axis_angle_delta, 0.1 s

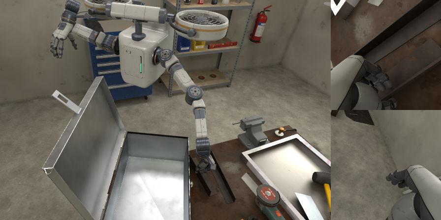R 321 -254 1290, 0 0 -100, 100 0 0, 96, tips 15 -12 123, 21 106 124, 4 106 125, -13 107 122, -28 104 102. L 373 543 848, 17 -33 -93, 68 -65 35, 19, tips 15 -30 125, 21 -64 126, 4 -64 125, -12 -65 122, -28 -68 109. Camera 1123 612 1815, -73 -28 -63, -41 91 7

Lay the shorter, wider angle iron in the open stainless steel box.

right position: 0.0 0.0 0.0
left position: 0.0 0.0 -1.5; rotation: 0.93 0.34 -0.13 0.1; gripper: 1.1; thumb: 0.0 -0.4 0.0; index: 0.0 0.6 0.0; middle: 0.0 0.5 0.0; ring: 0.0 0.5 0.0; little: 0.0 0.5 0.0
